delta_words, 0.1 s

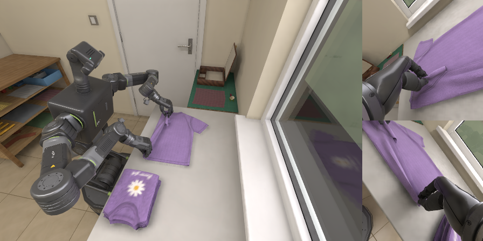R -188 710 549, -1 100 0, 97 1 25, 0, tips 14 40 124, 21 50 125, 5 51 127, -12 46 122, -27 49 110. L -84 697 839, 10 100 -1, -99 10 9, 0, tips 17 -38 124, 22 -52 126, 7 -48 124, -12 -47 122, -28 -49 109. Base. Camera 749, 1 66 75, 100 -1 0

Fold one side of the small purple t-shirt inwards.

R down 5 tipaway 0t507544473i496473485m500484491r500500500l500500500 L right 4 down 12 near 1 ccw 1 tipright 1t505457474i496527485m498511494l500500500 B500500500
